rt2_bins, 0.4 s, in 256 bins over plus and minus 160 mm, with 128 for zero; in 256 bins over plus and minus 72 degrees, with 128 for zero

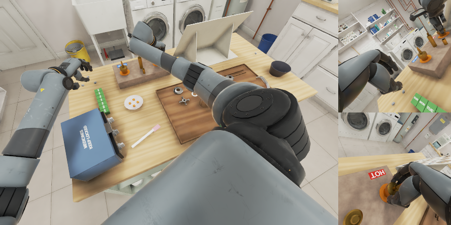R 700 -456 88, 0 0 -100, 26 -97 0, 34, tips 16 20 124, 26 71 124, 6 70 124, -13 41 58. L 744 -79 148, 33 -33 -88, -62 63 -47, 32, tips 17 -23 124, 26 -71 125, 6 -71 124, -15 -71 121. Base. Head -40 57. Camera 103 -45 588, 42 -36 -83, -65 -76 0

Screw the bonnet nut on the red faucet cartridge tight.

0 128 128 128 127 128 111 204 129 131 127 127 127 128 128 127 128 128 129 127 128 128 128 128 128 128 171 128 128 128 128 128 128 128 128 128 128 128 128 128 128 128 128 128
